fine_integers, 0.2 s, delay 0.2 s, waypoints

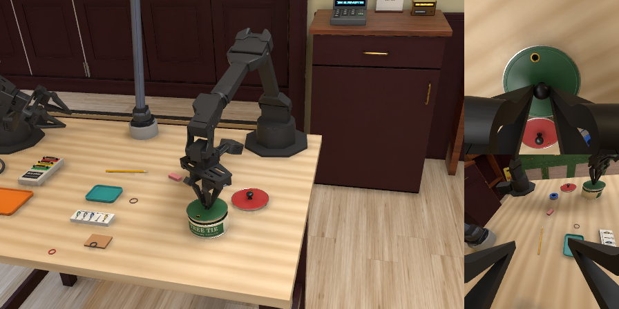R 315 -112 206, -19 78 -60, 98 15 -12, 66. L 512 316 74, -1 0 -100, -66 -75 1, 18. Camera 1430 516 731, -86 -12 -49, -11 99 -5
31451,-11241,20612,-15443,-16925,-6446,6600,51230,31615,7375,29371,-11056,-132,1806

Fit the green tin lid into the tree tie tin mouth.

31456,-11248,20605,-15451,-16942,-6454,6600,51031,31592,6375,29460,-10850,-24,1424
